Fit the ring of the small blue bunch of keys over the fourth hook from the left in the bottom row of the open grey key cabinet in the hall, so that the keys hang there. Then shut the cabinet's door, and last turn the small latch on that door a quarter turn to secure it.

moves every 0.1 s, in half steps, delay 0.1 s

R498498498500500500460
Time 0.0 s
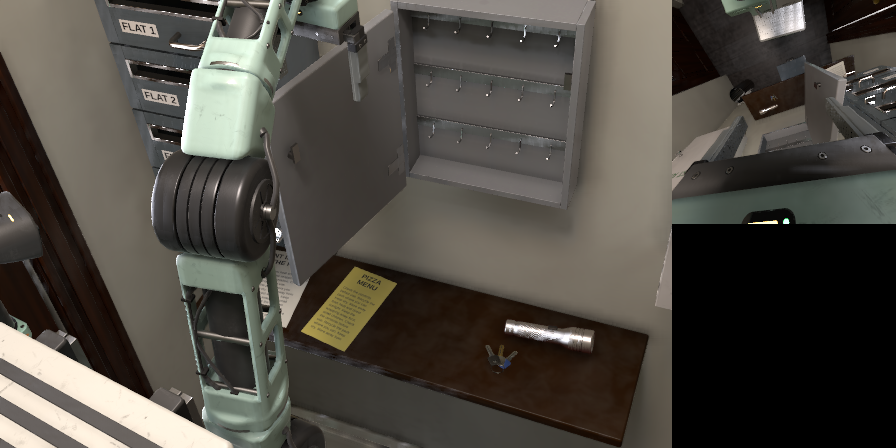C543 R483655472500600500416500554110e460638402

R504512502502500500460
R513532509502498500460
R523556516504498502500
R533576522506496504500
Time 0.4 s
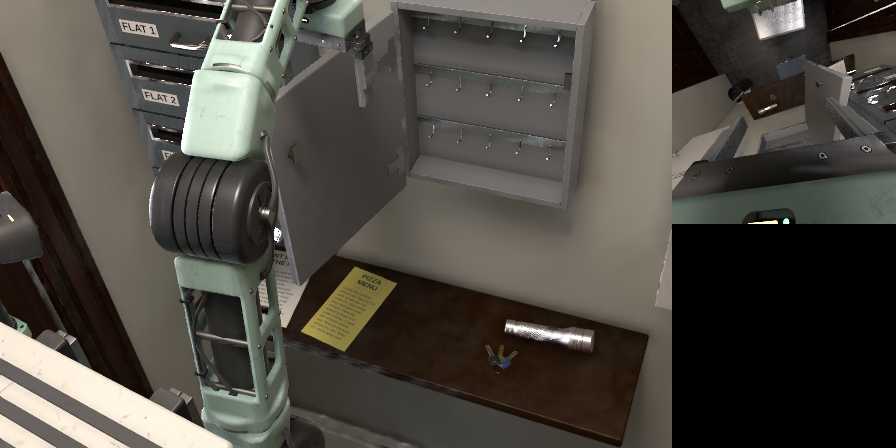C543 R486661474499600501415499553089e459638401

R540594527508496505477
R546606531508496505500
R550614533508496505500
R552614531508494505500
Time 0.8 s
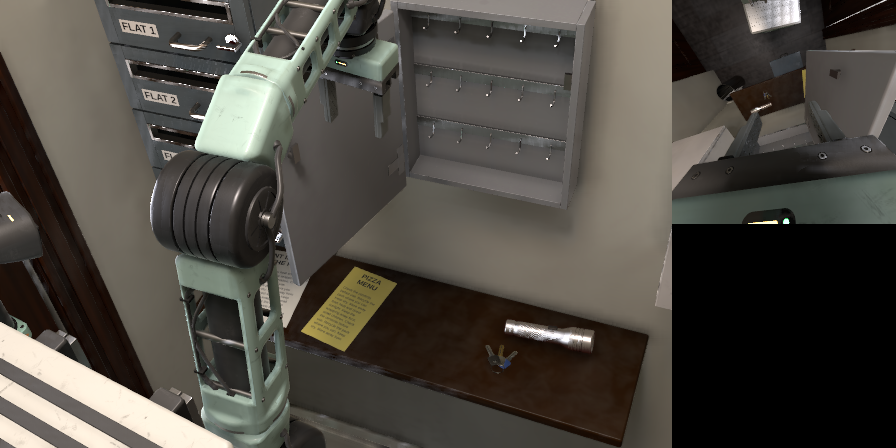C543 R494679480496600505414493551066e460638401

R550612531508494505500
R548614531508494505500
R548614531508496505500
R548614529506496504500
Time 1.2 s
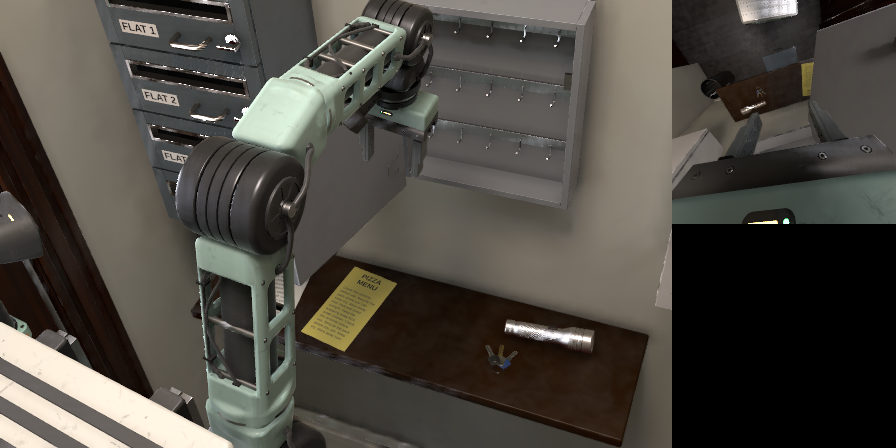C543 R506707487491599510412487546066e467640409

R546612529506494506500
R548616527504494506500
R546618525502494506500
R543618521500494506500
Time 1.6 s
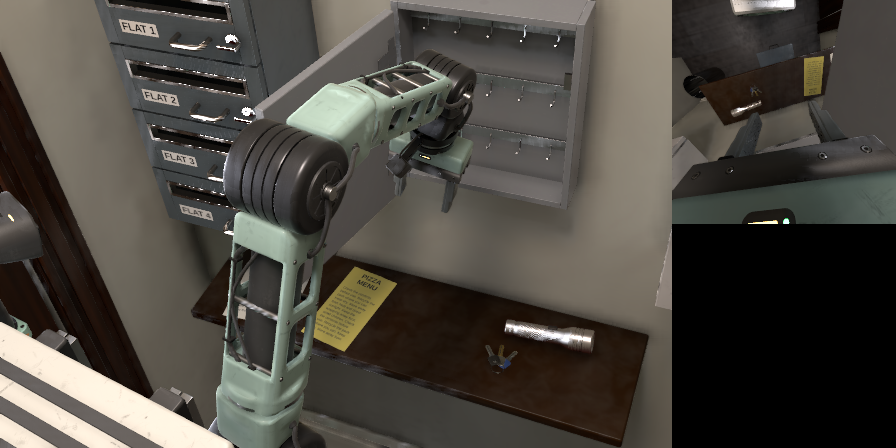C543 R515728493486598512411482543066e475643417

R537620516498494504500
R533622510494494502500
R532622508492494499500
R532622508494496498500
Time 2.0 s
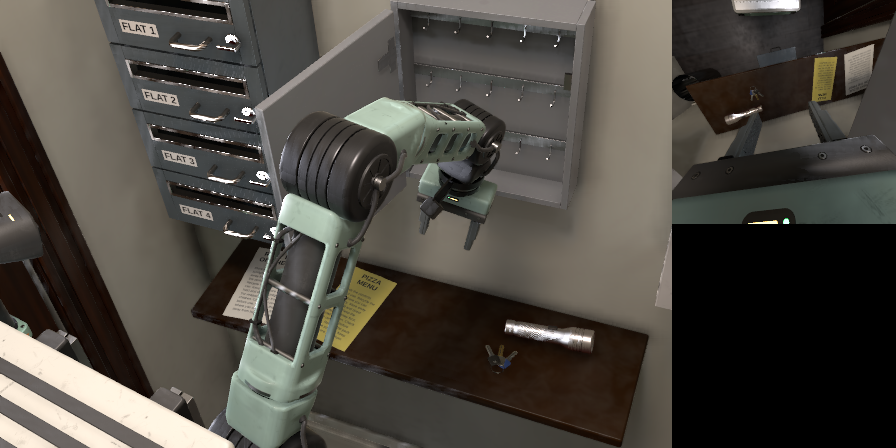C543 R524757496482598507410481539066e491655433

R533624510496496496500
R533624510498496494500
R533624512498496494500
R535622512500496494500
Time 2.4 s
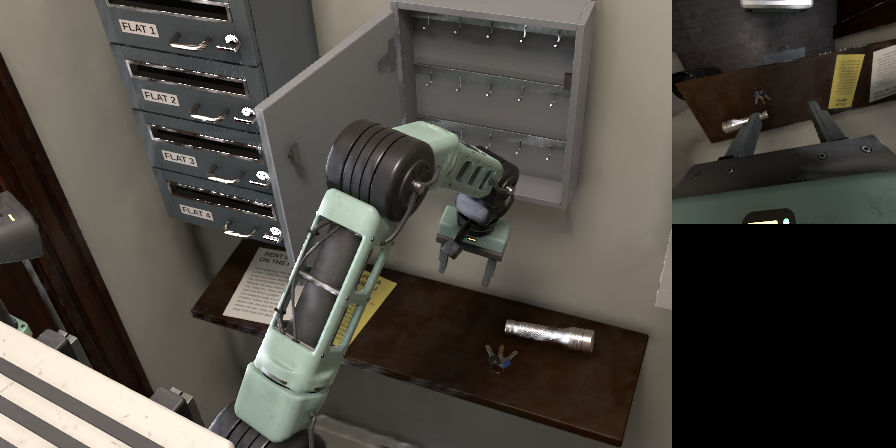C543 R531783499485599504408485537066e501669444

R535624510501496492500
R535622510501496492500
R533624510499496492500
R534622508499496490500
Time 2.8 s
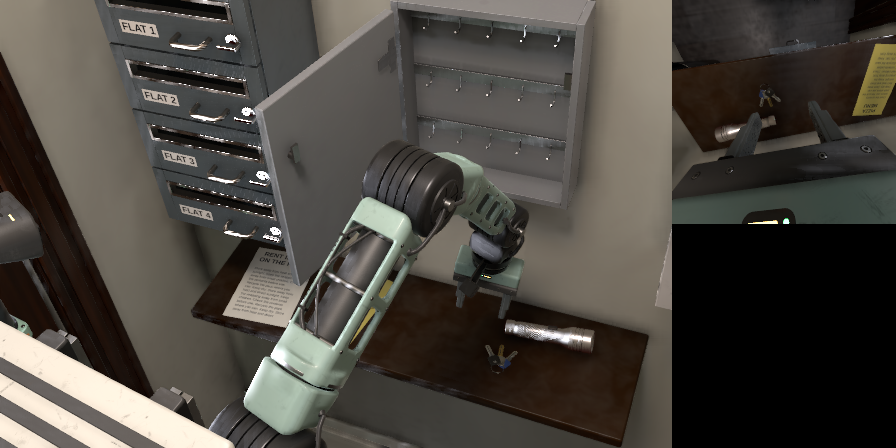C543 R539810501489599503407489534066e510687454

R530614506499496490500
R526602504499498490500
R522586499499498492500
R516566497499498492500
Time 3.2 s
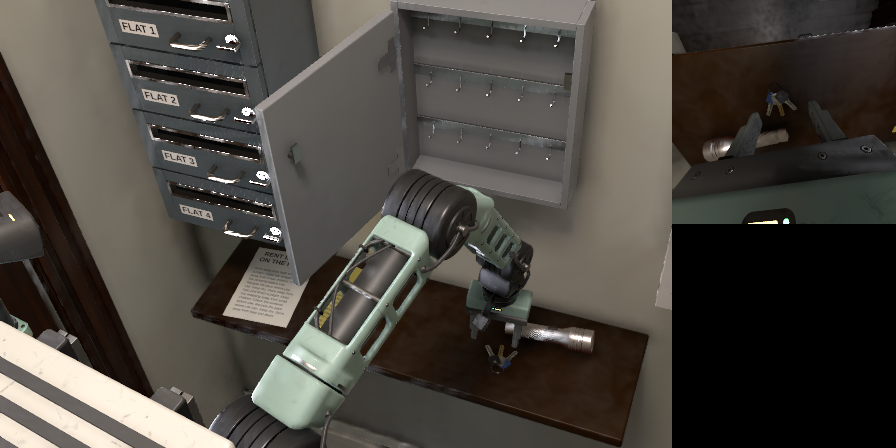C543 R545830502495600502406495532066e514702459

R512548499498498494500
R506532498498498494500
R504518496
R500506498
